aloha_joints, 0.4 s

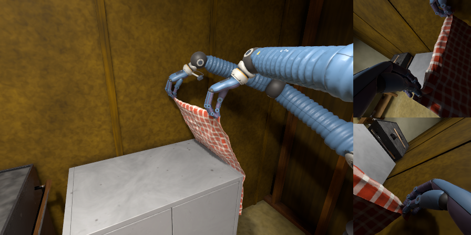R joints -25 116 52 78 93 -63 -5, 790 -702 1223, 18 -28 -94, 97 18 13, 0, tips 15 33 144, 24 47 143, 7 48 143, -11 41 138. L joints 139 -6 -92 80 88 -82 80, 627 -353 1223, 10 -1 -99, -99 13 -10, 0, tips 14 -33 144, 24 -46 142, 6 -46 143, -10 -42 138. Torso joints 233. Camera 796 334 1455, -2 -94 -33, -100 2 -1
[2.422, -0.098, -1.610, 1.393, 1.536, -1.434, 1.396, 0.00, 0.014, -0.033, 0.144, 0.024, -0.046, 0.142, 0.006, -0.046, 0.143, -0.010, -0.042, 0.138, -0.444, 2.016, 0.914, 1.369, 1.622, -1.098, -0.086, 0.00, 0.015, 0.033, 0.144, 0.024, 0.047, 0.143, 0.007, 0.048, 0.143, -0.011, 0.041, 0.138, 0.233]

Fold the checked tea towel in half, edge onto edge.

[2.335, -0.063, -1.610, 1.312, 1.438, -1.454, 1.322, 0.00, 0.016, -0.047, 0.143, 0.021, -0.038, 0.139, 0.006, -0.041, 0.140, -0.010, -0.042, 0.138, -0.576, 2.156, 0.938, 1.231, 1.679, -0.977, -0.084, 0.00, 0.016, 0.047, 0.143, 0.021, 0.039, 0.139, 0.006, 0.042, 0.140, -0.011, 0.042, 0.138, 0.233]
